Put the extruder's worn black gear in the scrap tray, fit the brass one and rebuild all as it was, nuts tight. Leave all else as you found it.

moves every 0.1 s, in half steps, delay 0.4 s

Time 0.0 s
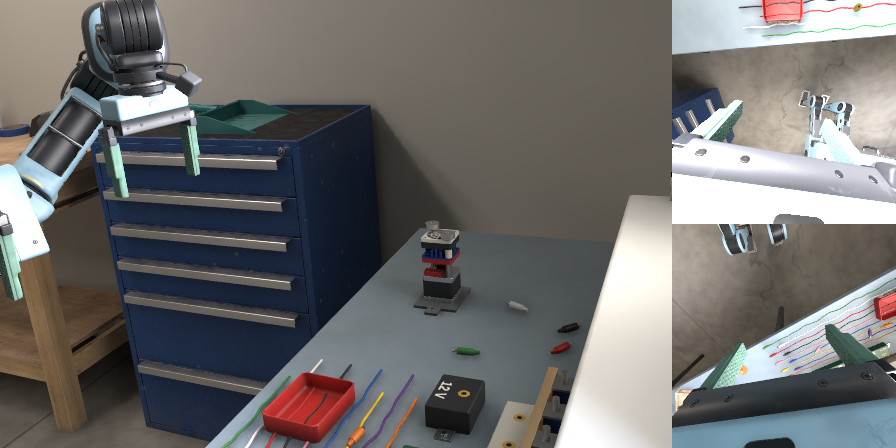C519 R396578419500600500569500573110e335542377 L431568499500600500432500427110e399538566

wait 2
B500502501
B501505502
B502507503
B502509503
B502511504
B503514505
B504516506
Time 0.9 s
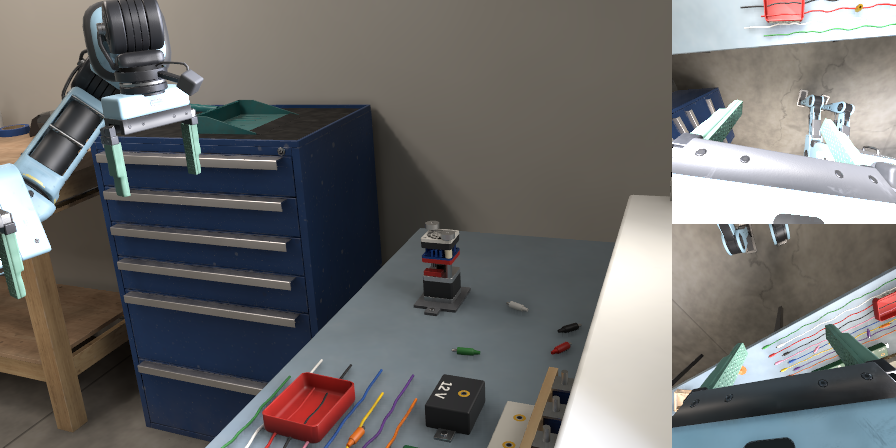C519 R397578420501600500568500573110e336542377 L432568501500600500432500427110e400538567

B504518506
B504519507
B504521508
B505523509
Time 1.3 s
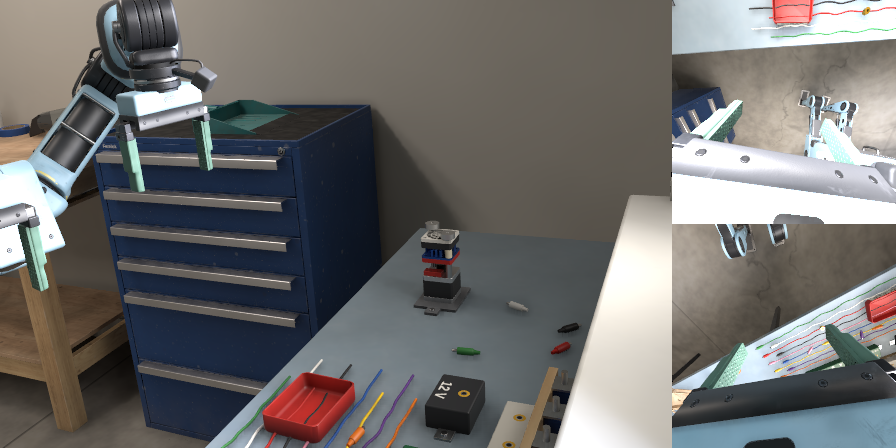C519 R402578425501600500567500574110e341542380 L436568506501600500433500426110e403538571

B505525509
B506527510
B506529511
B506530511
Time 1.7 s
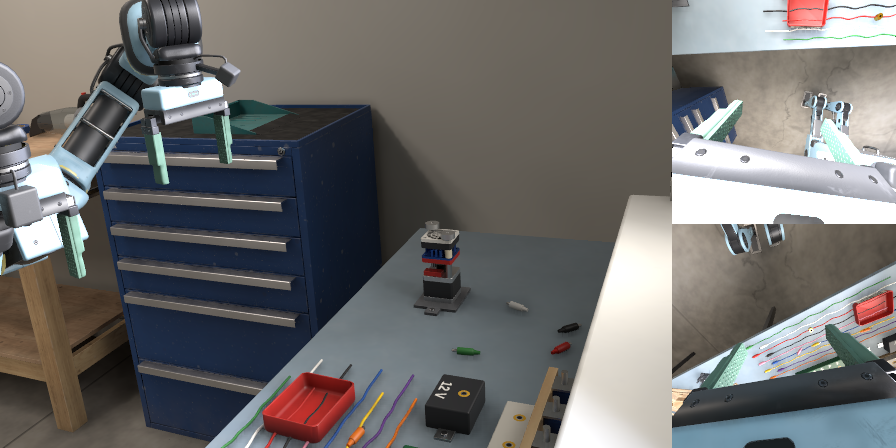C519 R411578432501600500566500576110e350542386 L443568514500600500435500424110e408538578

B507531512
B507533512
B507534513
B507535513
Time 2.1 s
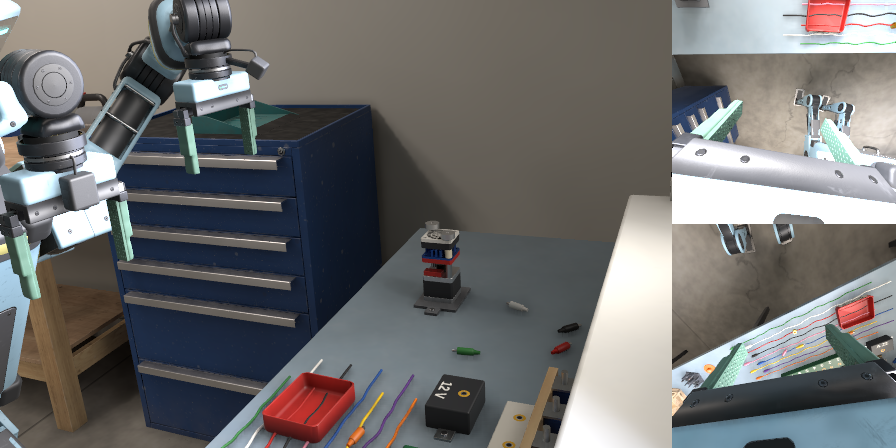C519 R423578443500600500563500578110e363542395 L452568525500600500437500422110e414538588

B507536513
B508537514
B508538514
B508539514
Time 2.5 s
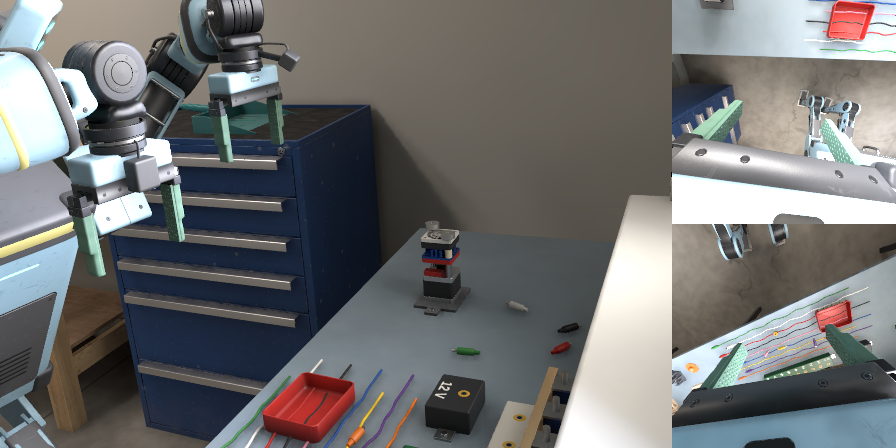C519 R436578456500600500560500580110e378542406 L462568540500600500440500420110e422538601

B508539515
B508539515
B508540515
B508540515
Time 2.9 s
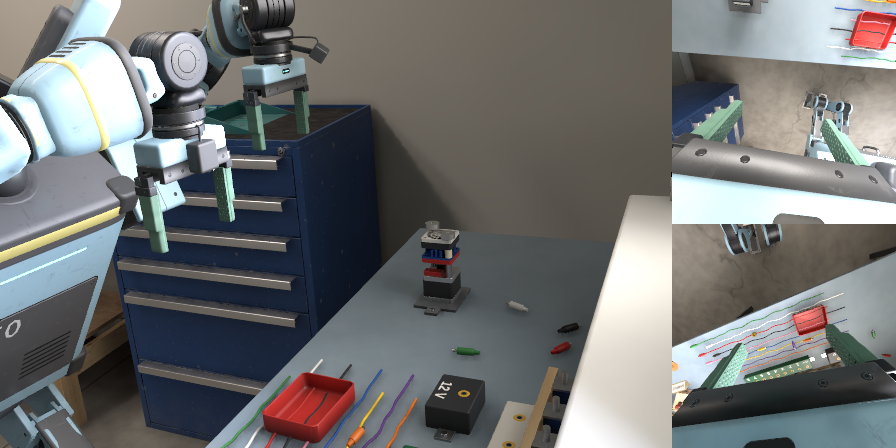C519 R451578472500600500557500582110e394542418 L473568556500600500444500417110e430538615

B508540515
B508540515
B508539514
B509539514
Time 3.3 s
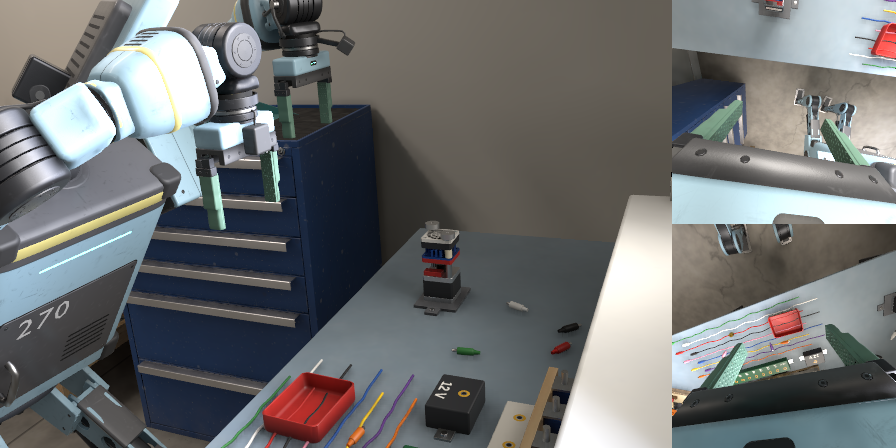C519 R465578489500600500553500585110e411542433 L484568575500600500447500415110e438538631

B509539514
B508538514
B507537514
B507537514
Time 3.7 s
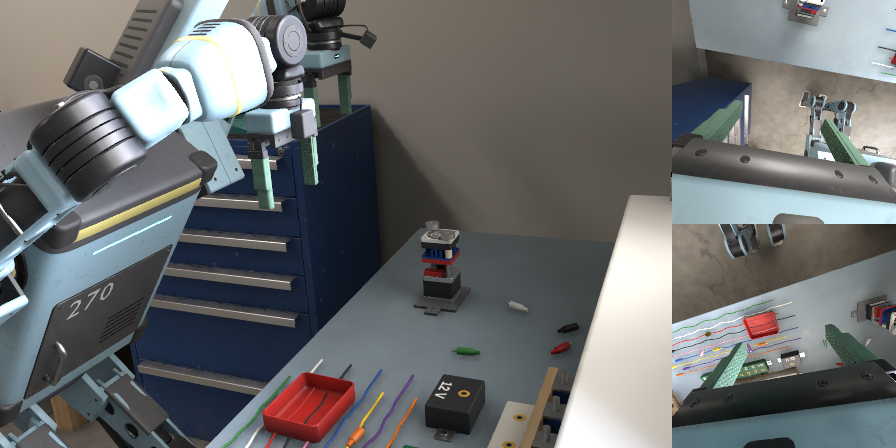C519 R479578507500600500549500587110e428542449 L494568593501600500451500413110e446538648

B507536514
B507534513
B507533512
B507532512
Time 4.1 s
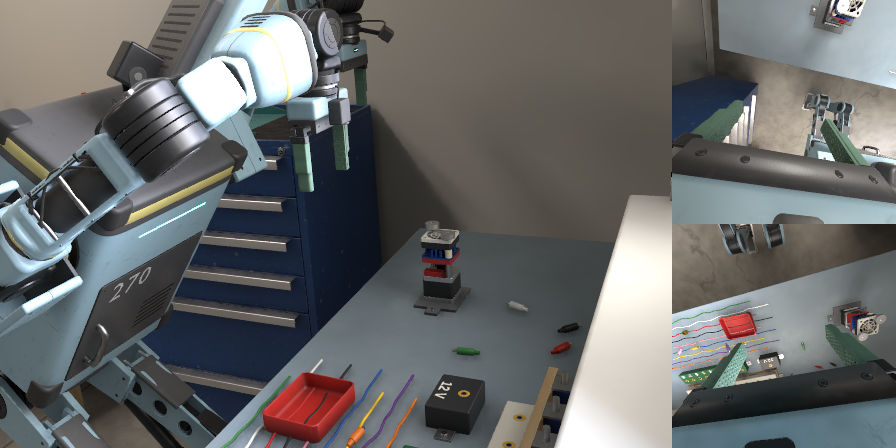C519 R492578525500600500545500589110e443542464 L502568611501600500455500411110e452538664

B507531511
B506529511
B506528510
B505526510
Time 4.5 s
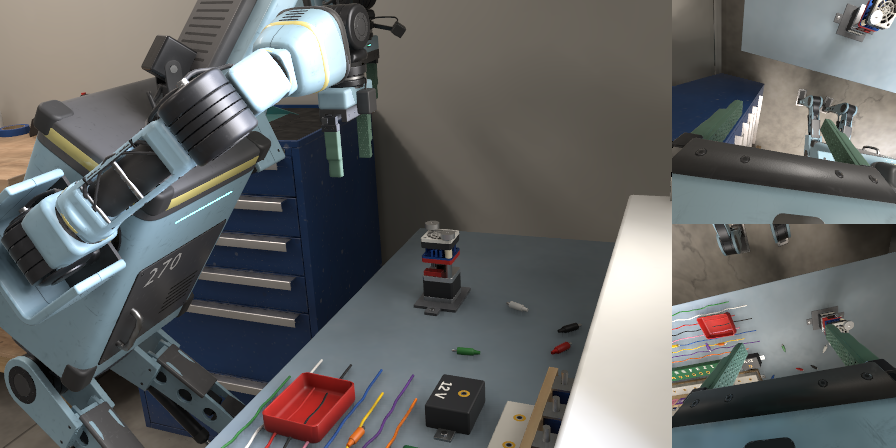C519 R502578541500600500541500591110e456542479 L510568628501600500459500409110e457538679

B505524509
B505522508
B504520507
B504518507
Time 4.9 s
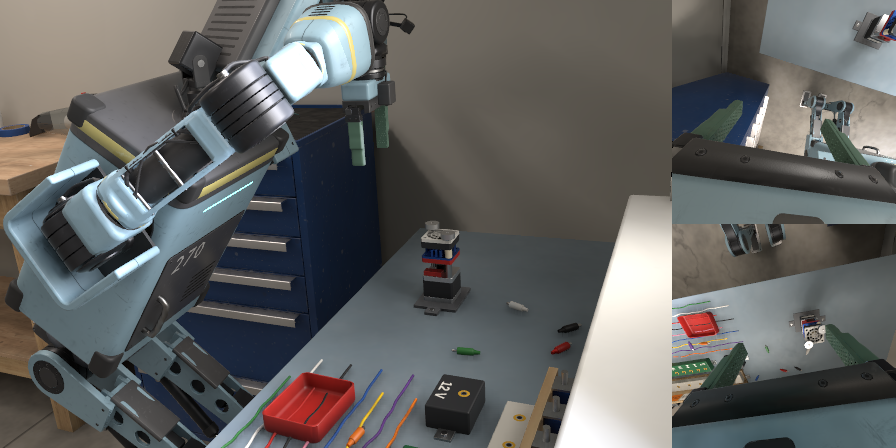C519 R511578555500600500538500592110e467542492 L515568643501600500462500408110e461538692

B504516506
B503514506
B502512505
B502510504
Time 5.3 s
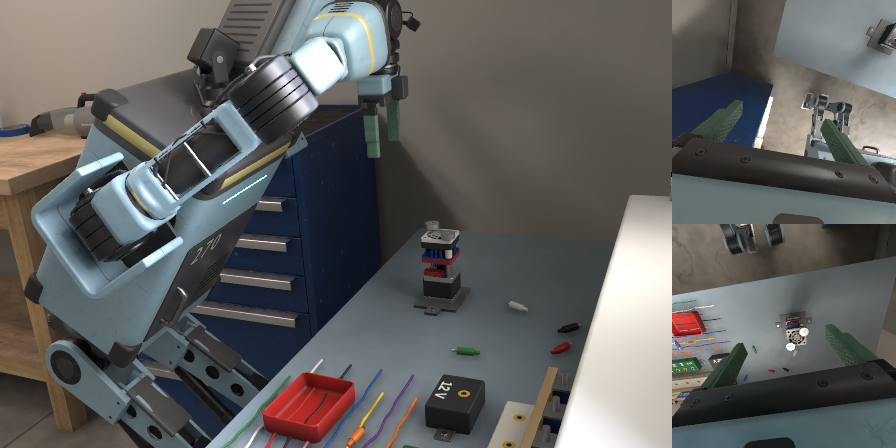C519 R517578566500600500536500593110e475542502 L519568653500600500464500407110e464538702

B502508503
B501506502
B501504501
hold
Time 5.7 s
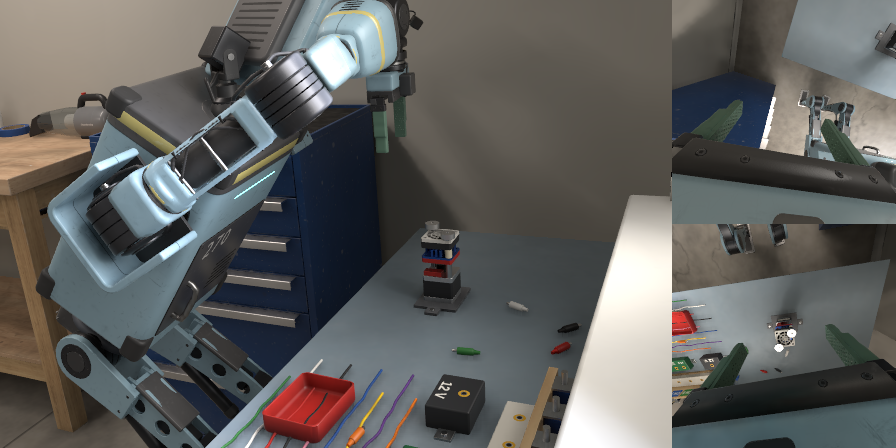C519 R520578573500600500535500594110e480542509 L521568660501600500466500406110e465538708

hold
hold
hold
hold
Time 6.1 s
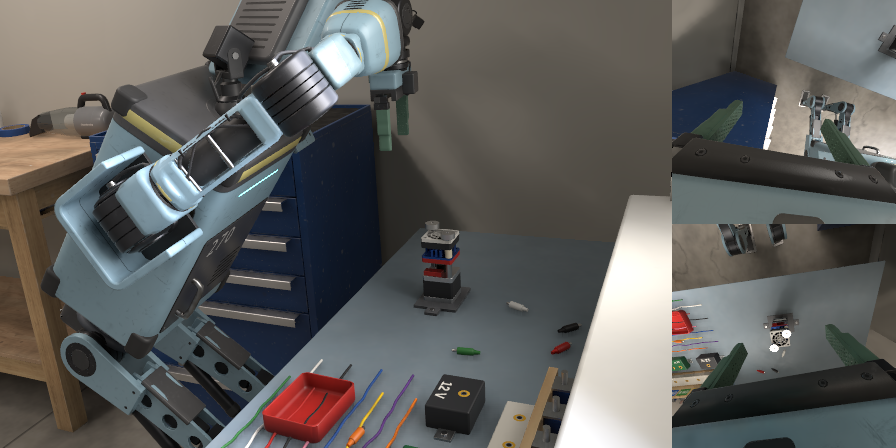C519 R522578576500600500534500594110e482542512 L522568663501600500466500406110e466538711

R505506497500530500500
R509514491500562500500
R512518488500586500500
R514520486500602502500e490486497
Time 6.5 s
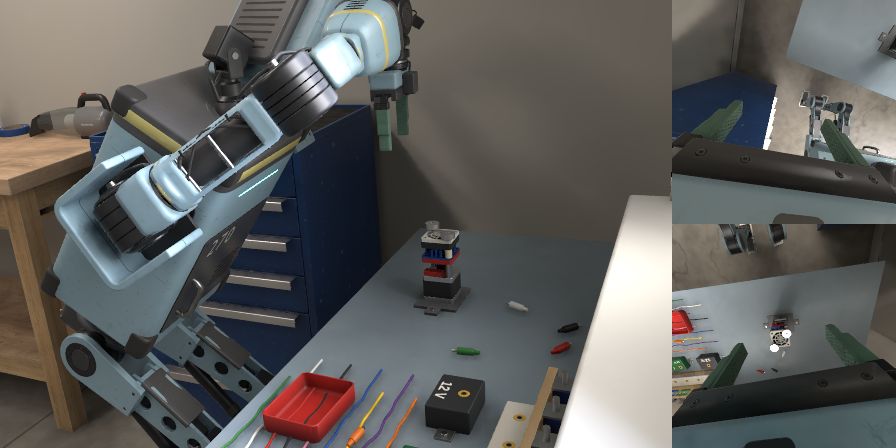C519 R521578575500600500534500594110e482542512 L522568663501600500466500406110e466538711

R517522484500610500500e488484496
R517522484500610500500e488486496
R515522484500610500500e490486498
R515520484500610500500e492486501
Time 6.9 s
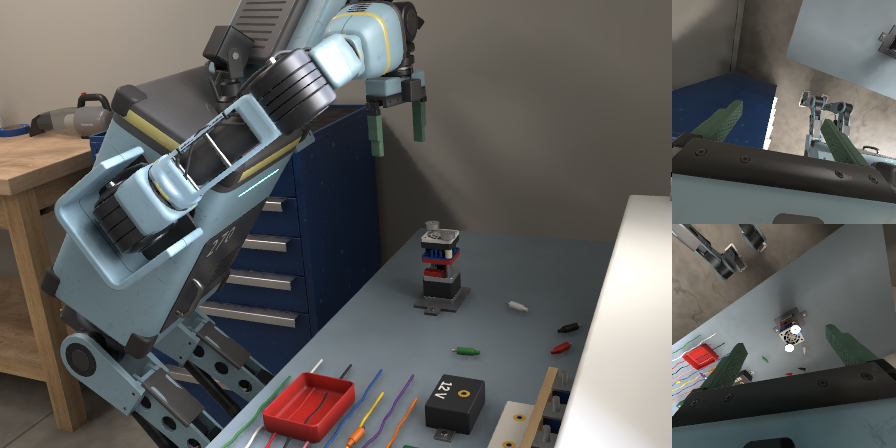C519 R524581573500600500576500565110e481541511 L522568663501600500466500406110e466538711

R515522484498610500500e490486502
R516522486498610500500e489486506
R516522486500610500500e491486507
R517522484500612500500e491486507
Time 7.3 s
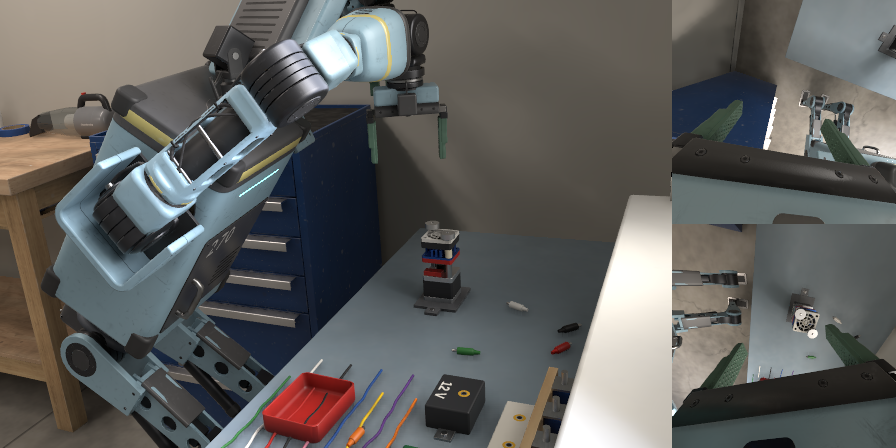C519 R527586570500600500599500487110e479538510 L522568663501600500466500406110e466538711

R515524484498612500500e490486511
R516522486498610500500e488486512
R516522486500610500500e492488515
R516522486500610500500
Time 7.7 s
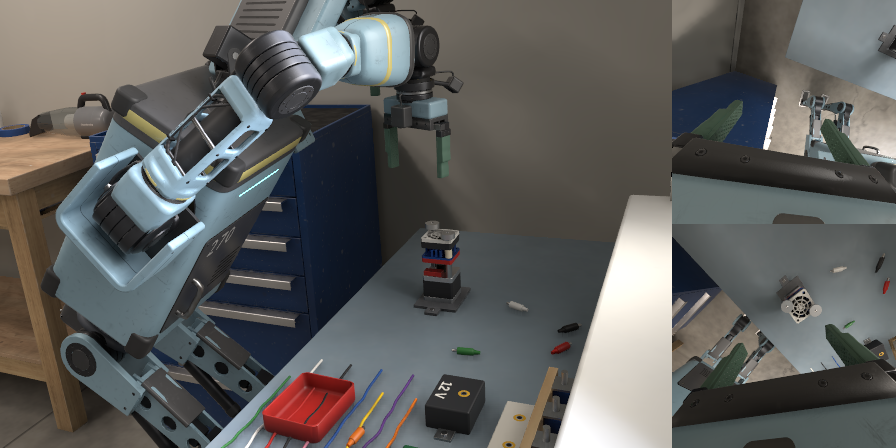C519 R531591566500600500556500417110e477535511 L522568663501600500466500406110e466538711

R515524484498610500500
R515522484498610500500e498494512
R515522484498610500500e503500509
R517522484500606500500e505506505
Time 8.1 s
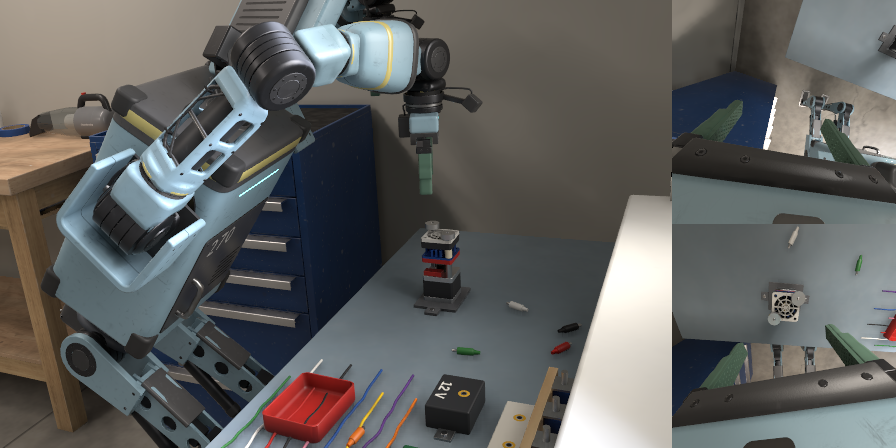C519 R534596563500600500475500403110e475532514 L522568663500600500466500406110e466538711

R514520488500594500500e511514496
R511514492498574500500e511518483
R505508495500540500500e510512487
R501502496500514500500e503504494
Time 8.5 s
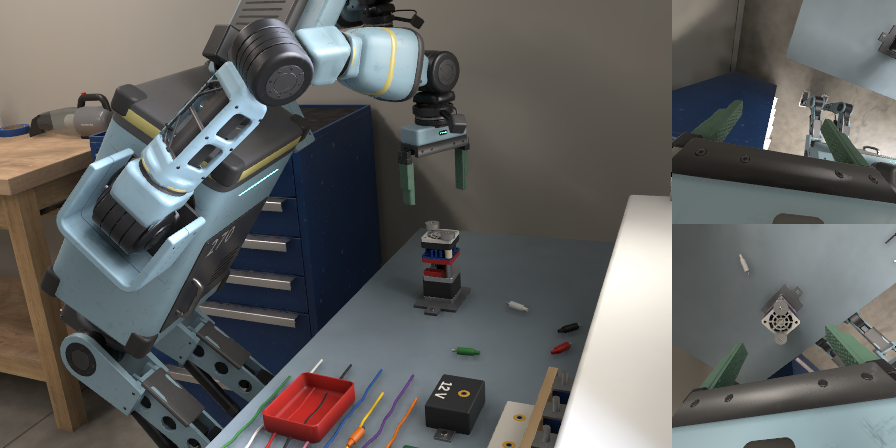C519 R538601560500600500412500453110e475531517 L522568663501600500466500406110e466538711

R500500500
hold
hold
hold
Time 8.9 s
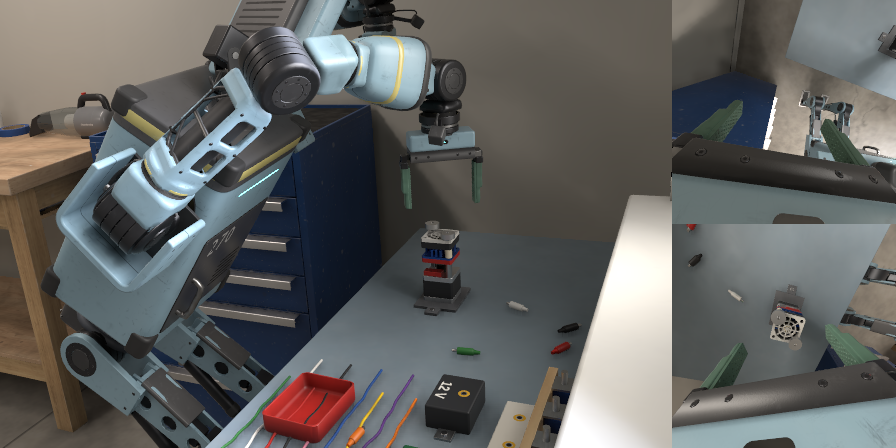C519 R539604558500600500400500497110e477534515 L522568663501600500466500406110e466538711

R503512490500516500460e506512485
R507528481500536500460e515526470
R508544477500554500460e519534467
R507554481500562500460e519538469
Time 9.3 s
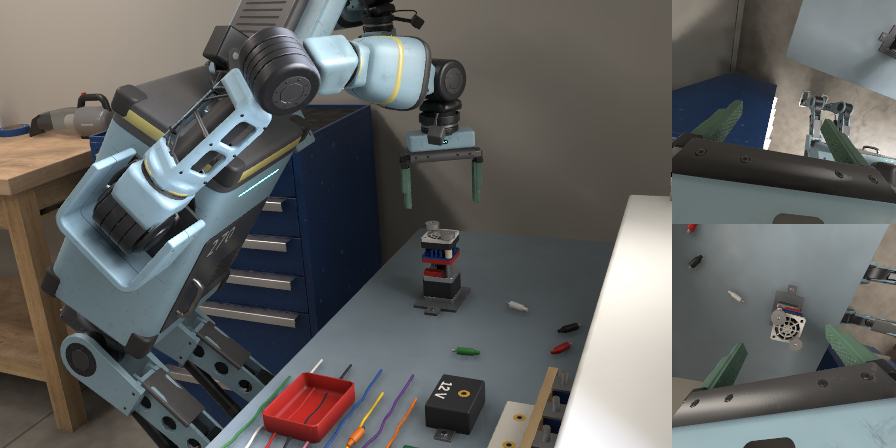C519 R539603558500600500400500497110e477534515 L522568663500600500466500406110e466538711

R503550492500540500460e518538474
R500538498500514500500e512526486
R500520500e507512495
hold
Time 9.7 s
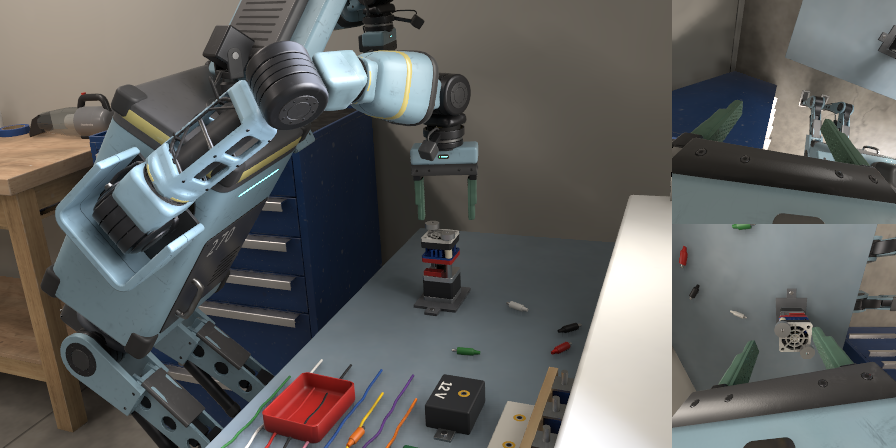C519 R541611554500600500404500527069e479539510 L522568663501600500466500406110e466538711

hold
hold
R500500500500500500478
hold
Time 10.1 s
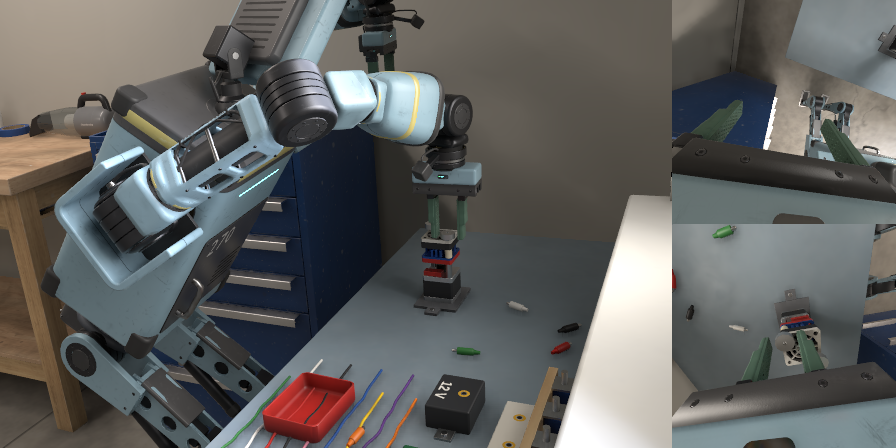C519 R541617554500600500408500539036e482544507 L522568663501600500466500406110e466538711

hold
hold
R502500498500496500500
R502502498500476500500
R500502498500450498500
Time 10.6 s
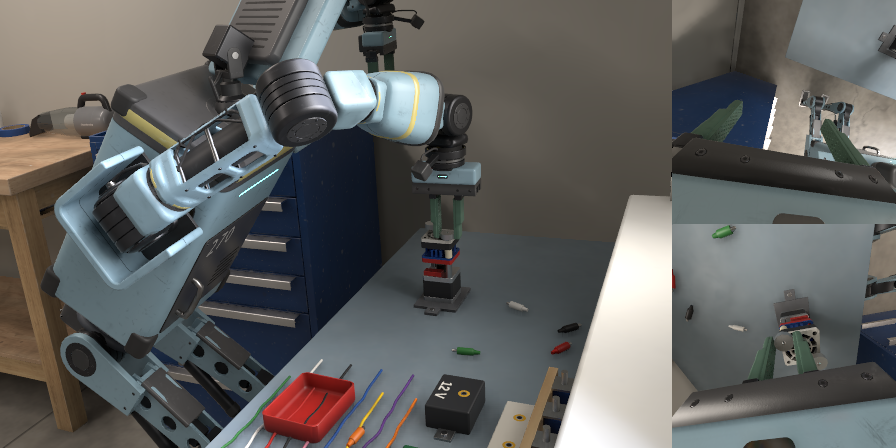C519 R541617554500600500408500539025e482544507 L522568663501600500466500406110e466538711

R500502498500420498500
R500502498500396500500
R502502498500384500500
R502502498500382500500
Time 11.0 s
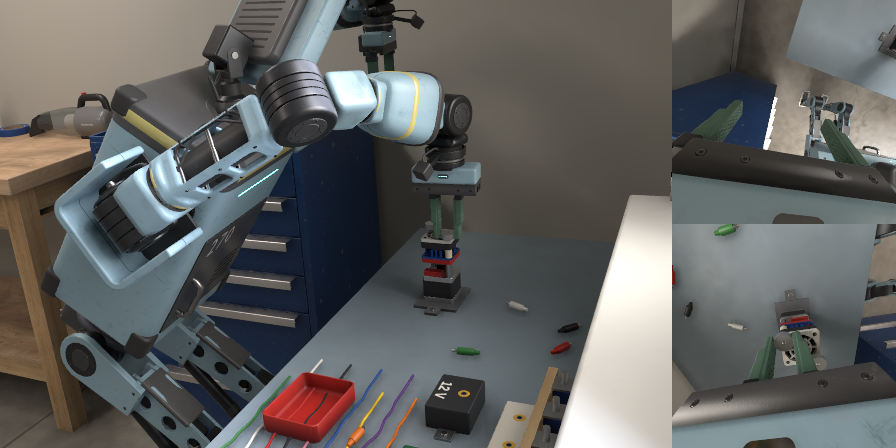C519 R541617554500600500405500532025e483545506 L522568663501600500466500406110e466538711

R502502498502382500500e506522487
R500502498502382500500
R502500498500382498500
R502500498500382498500
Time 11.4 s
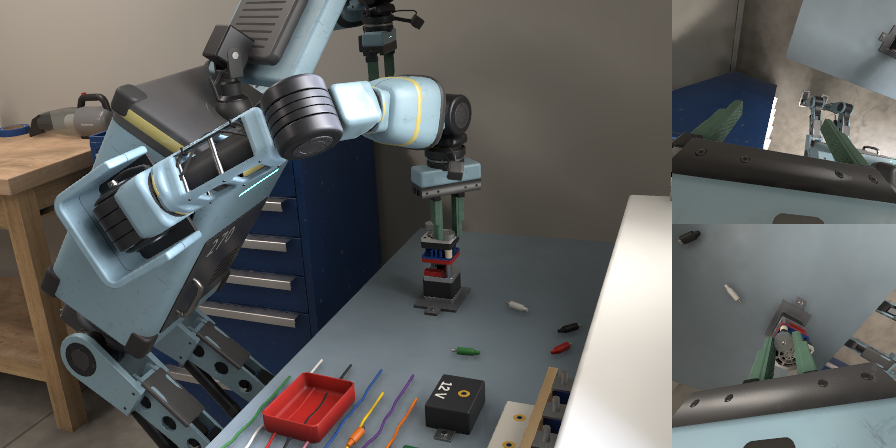C519 R541617554500600500408500462025e484550503 L522568663501600500466500406110e466538711

R502500498502382498500
R502500498502382500500
R502500498502382500500e505518495
R502500498502382498500
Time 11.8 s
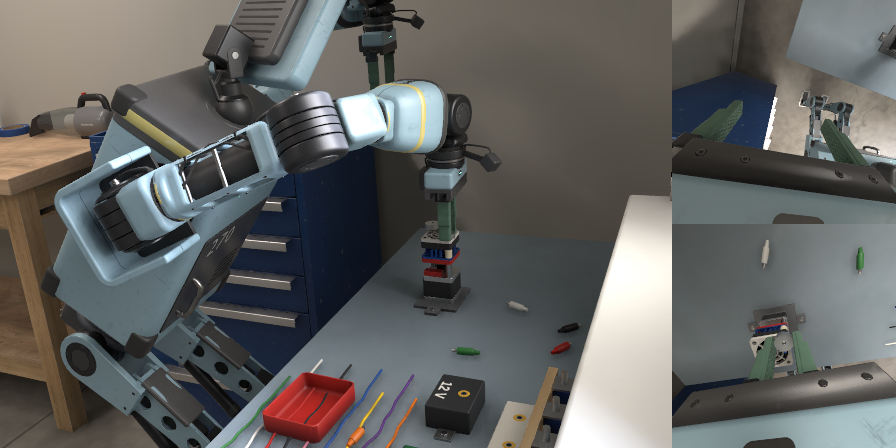C519 R541618554500600500472500404025e486555500 L522568663501600500466500406110e466538711

R502500498502382498500
R502500498500384500500
R502500498500384500500e502510498
R502500498500384500500
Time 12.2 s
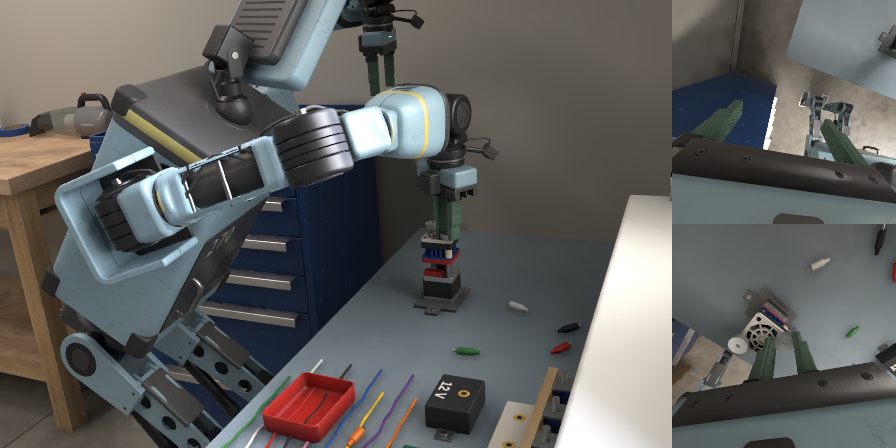C519 R541618554500600500557500418025e487559499 L522568663501600500466500406110e466538711

R502500498500384500500
R502500498500382500500
R502500498502382500500
R502500498502384500500e501510496
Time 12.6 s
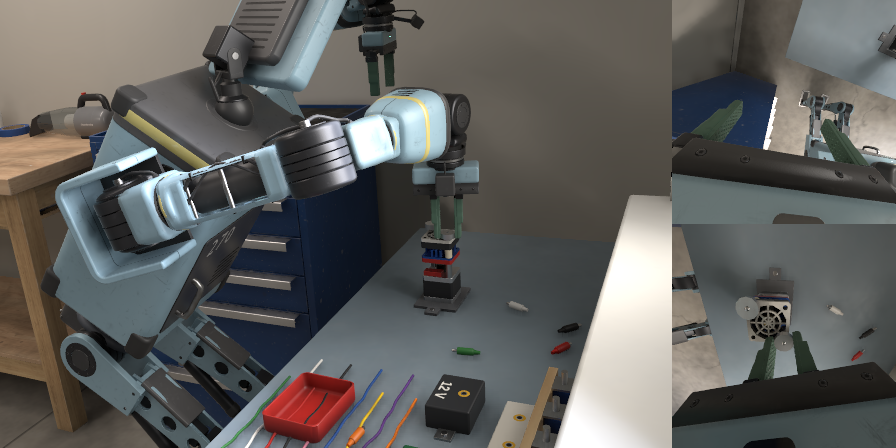C519 R541618554500600500600500493025e488563498 L522568663501600500466500406110e466538711

R502500498500384500500
R502500498500384498500
R502500498500382498500
R502500498500390498500
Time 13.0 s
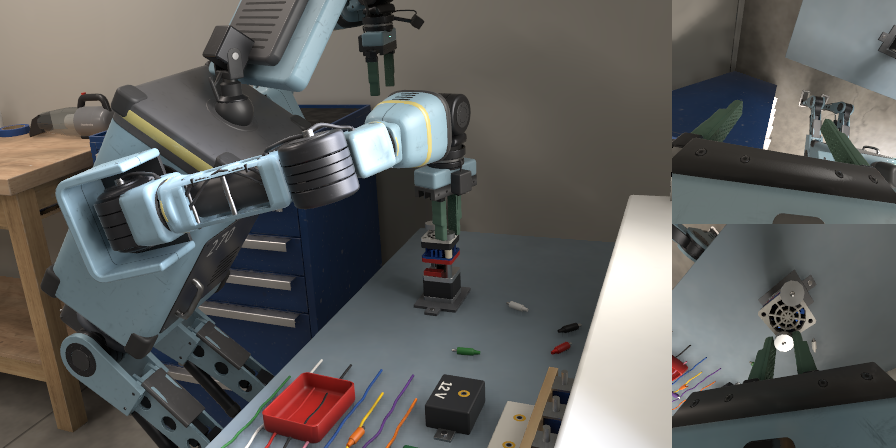C519 R541618554500600500568500573025e489567497 L522568663501600500466500406110e466538711

R502500498500432500500
R502500498500476500500
hold
hold
